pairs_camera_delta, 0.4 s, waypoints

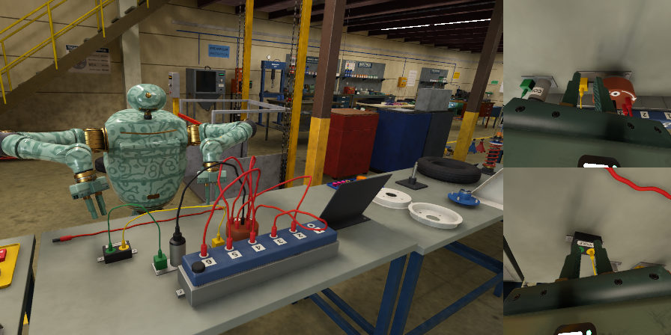R -532 162 1041, 27 96 12, 48 -24 85, 23. L -154 134 1174, 3 100 -4, 97 -2 24, 23. Base. Camera 627, 6 -95 -31

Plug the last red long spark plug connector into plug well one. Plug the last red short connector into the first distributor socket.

R: position x=-38 y=+5 z=+4 rotation rx=+7.0 ry=-19.3 rz=+11.3 grip=+1 | L: position x=+6 y=-5 z=+53 rotation rx=+16.3 ry=+19.0 rz=+7.2 | base forward=+0 left=+0 turn_left=+0.0
